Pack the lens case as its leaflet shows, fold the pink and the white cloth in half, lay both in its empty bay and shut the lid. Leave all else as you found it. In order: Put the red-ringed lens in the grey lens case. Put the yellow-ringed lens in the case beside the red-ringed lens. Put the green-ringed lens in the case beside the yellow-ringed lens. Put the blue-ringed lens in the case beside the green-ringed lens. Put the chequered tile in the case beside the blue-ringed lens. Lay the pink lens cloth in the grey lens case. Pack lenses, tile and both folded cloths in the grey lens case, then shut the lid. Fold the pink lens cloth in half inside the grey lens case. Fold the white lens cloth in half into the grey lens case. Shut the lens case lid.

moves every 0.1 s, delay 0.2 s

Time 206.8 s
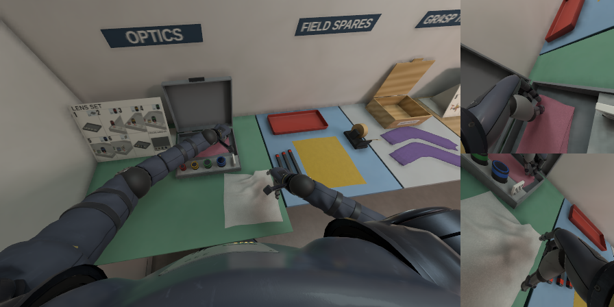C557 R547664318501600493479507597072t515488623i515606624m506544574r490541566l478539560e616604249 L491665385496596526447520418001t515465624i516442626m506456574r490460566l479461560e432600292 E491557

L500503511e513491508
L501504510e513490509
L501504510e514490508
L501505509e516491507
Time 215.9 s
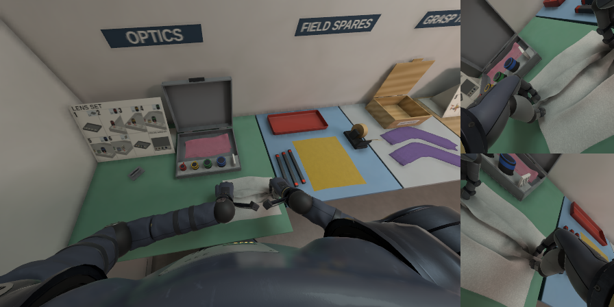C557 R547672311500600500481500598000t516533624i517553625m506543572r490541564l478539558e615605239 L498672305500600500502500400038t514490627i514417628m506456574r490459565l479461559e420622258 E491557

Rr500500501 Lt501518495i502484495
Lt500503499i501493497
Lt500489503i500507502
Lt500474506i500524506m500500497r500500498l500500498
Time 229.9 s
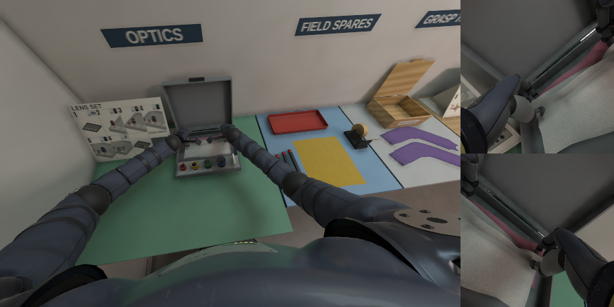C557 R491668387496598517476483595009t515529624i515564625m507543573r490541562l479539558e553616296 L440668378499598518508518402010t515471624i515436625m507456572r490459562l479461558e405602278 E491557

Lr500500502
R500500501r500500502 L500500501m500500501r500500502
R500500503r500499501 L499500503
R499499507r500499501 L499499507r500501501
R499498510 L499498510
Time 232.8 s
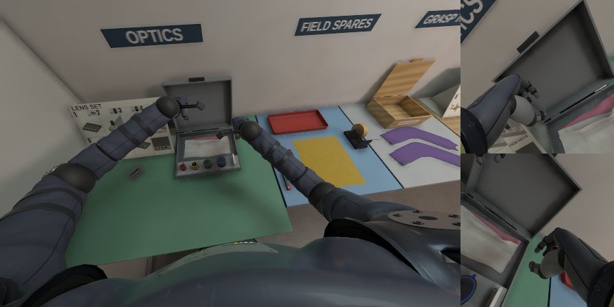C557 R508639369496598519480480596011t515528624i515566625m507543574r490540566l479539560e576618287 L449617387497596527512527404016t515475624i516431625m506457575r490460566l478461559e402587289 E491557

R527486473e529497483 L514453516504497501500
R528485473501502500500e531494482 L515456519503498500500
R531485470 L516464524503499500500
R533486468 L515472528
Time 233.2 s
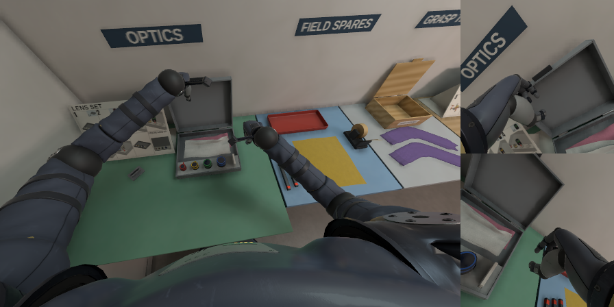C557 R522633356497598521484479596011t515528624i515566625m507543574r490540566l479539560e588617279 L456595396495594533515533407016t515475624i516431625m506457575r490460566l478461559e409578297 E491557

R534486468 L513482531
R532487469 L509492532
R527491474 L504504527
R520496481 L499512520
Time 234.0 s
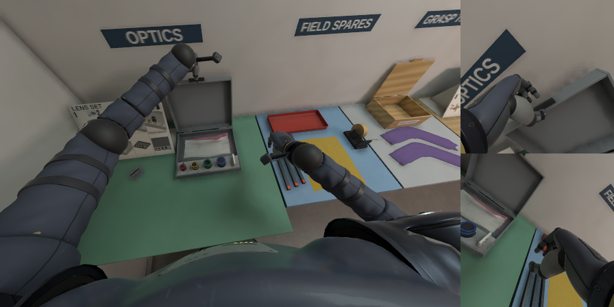C557 R540627338497598521484479596011t515528624i515566625m507543574r490540566l479539560e611607261 L461595413495594533515534407016t515475624i516431625m506457575r490460566l478461559e425571306 E491557

L504502471504500501500
L504500465503500501500i499501500
L505500463503500500500
L505501463503500500500
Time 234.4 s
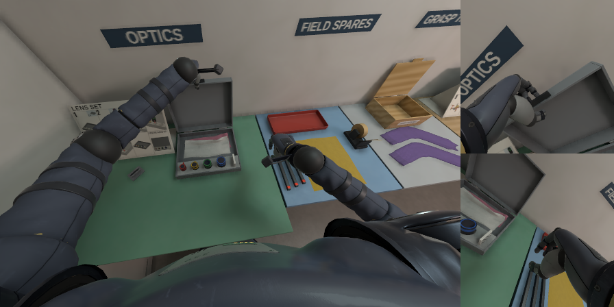C557 R541628338497598521484479596011t515528624i515566625m507543574r490540566l479539560e612607260 L462596402494592538515539409017t515475624i515430625m506457575r490460566l478461559e417577301 E491557

L506504463503500501500i500502500e483513486
L506506463503500501500e485512487
L505508465503500501500e487513487
L504508468503500500500e490513488
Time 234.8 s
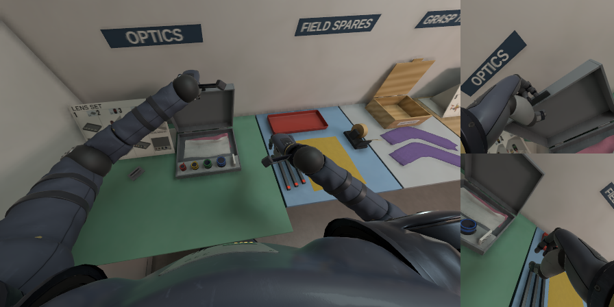C557 R541628338497598521484479596011t515528624i515566625m507543574r490540566l479539560e612607260 L465598387493590543515544411017t515475624i515430625m506457574r490460566l478461559e409583295 E491557

L503507477502500500500i500500501
L502505486
L501504494i500499500
hold
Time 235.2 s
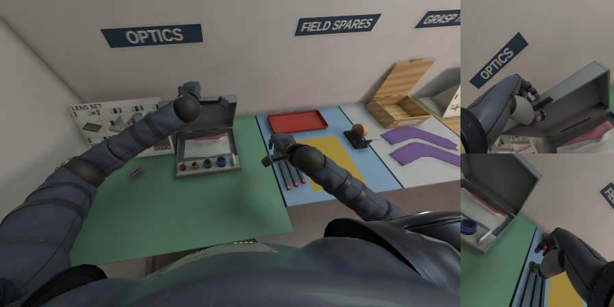C557 R541628338497598521484479596011t515528624i515566625m507543574r490540566l479539560e612607261 L467600376493588547515547413017t515475624i515430626m506457574r490460566l478461559e406588291 E491557

L500502501i500500499
hold
Lt500505500i500495500
L500500501500500500500t500514500i500485500
L500498501501500501500t500521500i500474499
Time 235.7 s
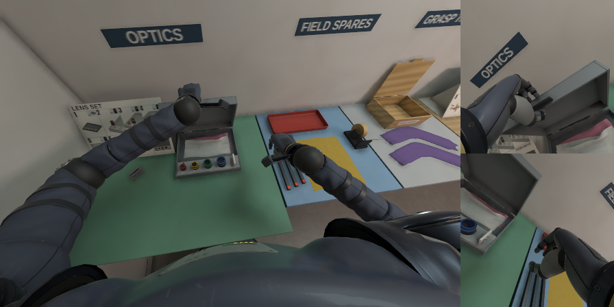C557 R541628338497598521484479596011t515528624i515566625m507543574r490540566l479539560e612607261 L467600376493588547515547413017t515476624i515430625m506457575r490460566l478461559e406588291 E491557

L501497498503500501500t500520500i500477499
L501497492504500500500t500512500i500490500
L502505482505500500500t500506500i500500501
L504513474506500501500t500502500
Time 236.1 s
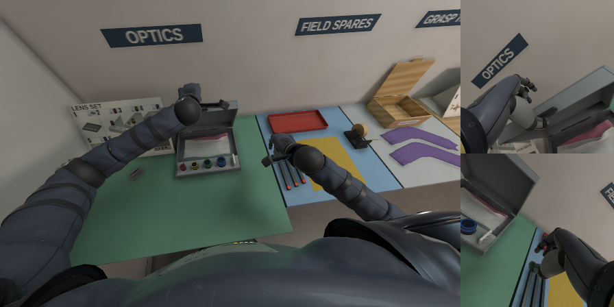C557 R541628338497598521484479596011t515528624i515566625m507543574r490540566l479539560e612607260 L467599375492587549514549414054t515499624i515404624m506457575r490460566l478461559e405589290 E491557

L505521467507500501500e493517482
L505527463507500501500e493519479
L505532463507500501500t501498500e495522476
L506535465507500501500t500497500e498523476
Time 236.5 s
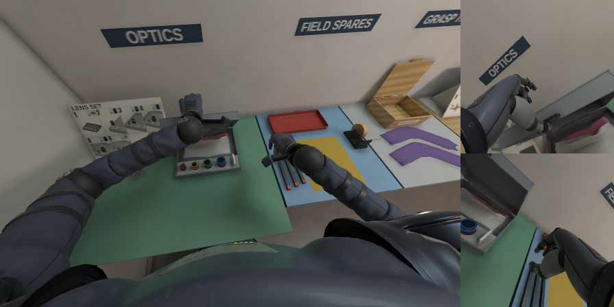C557 R541628338497598521484479596011t515528624i515566625m507543574r490540566l479539560e612607261 L469606364491582557514557419058t515504624i515406625m506457575r490460566l478461559e403596282 E491557

L505537468507500502500e499521476
L504539470507500502500t500497501e501520476
L504541473507500501500t500496501e502519477
L504543477507500501500e504518479
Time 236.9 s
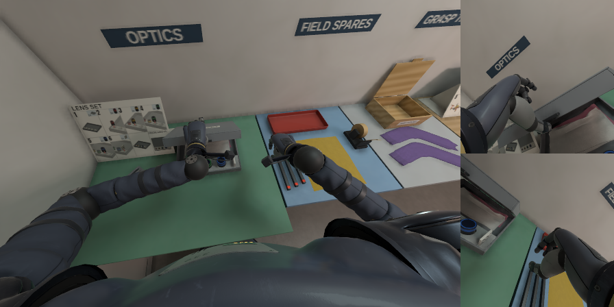C557 R541628338497598521484479596011t515528624i515566625m507543574r490540566l479539560e612607260 L471623348489574566512567426057t515503624i515406625m506457575r490460566l478461559e402605272 E491557

L503543481506500501500e506516482
L502542485505500501500t500496501e508513485
L502538490504500500500t500495501e508511489
L501533493503500500500e509510492
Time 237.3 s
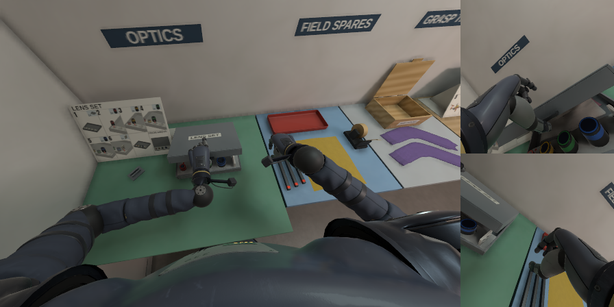C557 R541628338497598521484479596011t515528624i515566625m507543574r490540566l479539560e612607261 L473641340488568572511573433056t515503624i515406625m506457575r490460566l478461559e405612264 E491557

L500527496502500500500t501494500e508508494
L500522498e507505496
L500517499501500500500e506504498
L500514500
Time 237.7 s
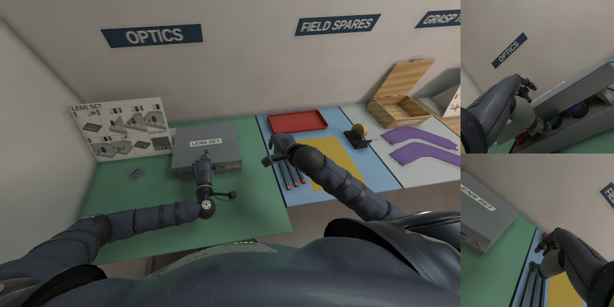C557 R541628338497598521484479596011t515528624i515566625m507543574r490540566l479539560e612607261 L473652337488566575511576435055t515501624i515406625m506457575r490460566l478461559e408615261 E491557

L500513499t500495501
L501512498501500500500
L501509493
L501504488
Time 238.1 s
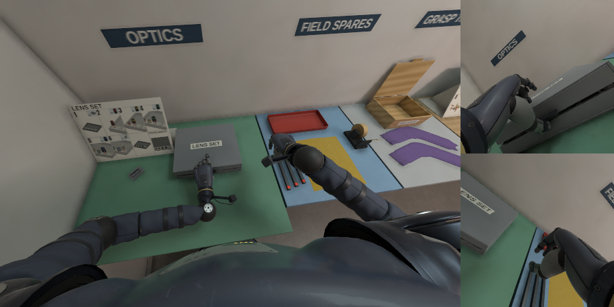C557 R541628338497598521484479596011t515528624i515566625m507543574r490540566l479539560e612607261 L473658336488565575511576436054t515501624i515406625m506457575r490460566l478461559e410617260 E491557

L501496483497500500500t500501500
L499486482493500499500t500503500
L494472487489499498500t500504500e480490499
L489462493485499498500e475484504
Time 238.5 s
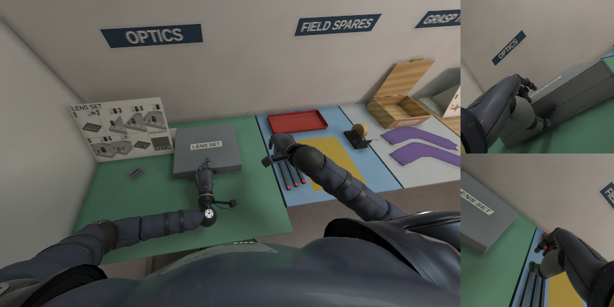C557 R541628338497598521484479596011t515528624i515566625m507543574r490540566l479539560e612607260 L474658331488566574511575435051t515497625i515406625m506457575r490460566l478461559e408617257 E491557

R500500500 L483457500482500498500e472479507
L479457503482500498500e472476508
L477458505483500498500e474474510
L478462506484500497500e477475511
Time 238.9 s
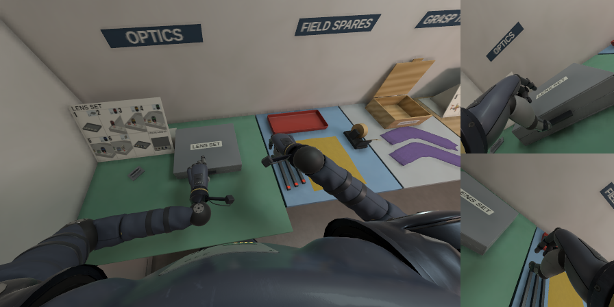C557 R541628338497598521484479596011t515528624i515566625m507543574r490540566l479539560e612607260 L468643328490582557514558419054t515501625i515406625m506457575r490460566l478461559e397609259 E491557

L483471505487500498500
L489482503492500499500
L495491501496500500500
hold
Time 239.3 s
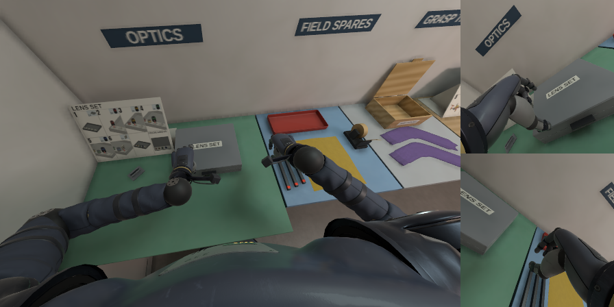C557 R541628338497598521484479596011t515528624i515566625m507543574r490540566l479539560e612607260 L460629329494592539515540409054t515501625i515406625m506457575r490460566l478461559e390601263 E491557

L500500500500500500500
hold
hold
hold
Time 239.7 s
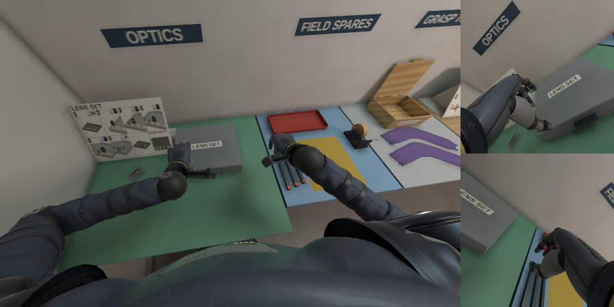C557 R541628338497598521484479596011t515528624i515566625m507543574r490540566l479539560e612607261 L459627329494593537515538409054t515501625i515406625m506457575r490460566l478461559e389600263 E491557

hold
hold
hold
hold
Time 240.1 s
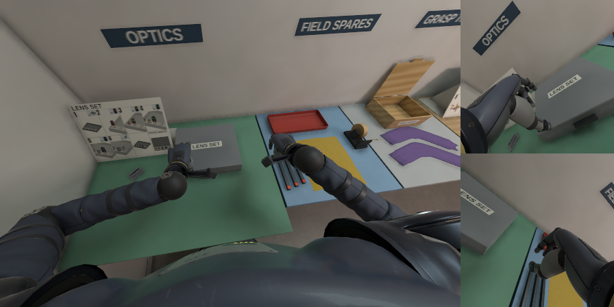C557 R541628338497598521484479596011t515528624i515566625m507543574r490540566l479539560e612607260 L459627329494593537515538409054t515501625i515406625m506457575r490460566l478461559e389600263 E491557

hold
hold
hold
hold
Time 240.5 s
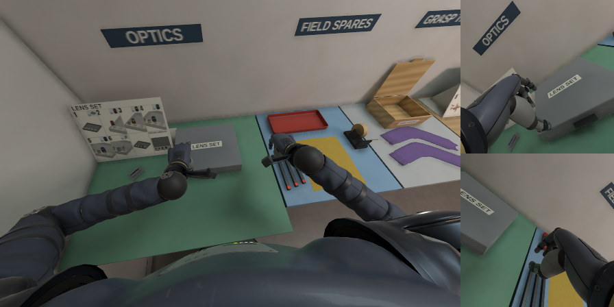C557 R541628338497598521484479596011t515528624i515566625m507543574r490540566l479539560e612607260 L459627329494593537515538409054t515501625i515406625m506457575r490460566l478461559e389600263 E491557

done
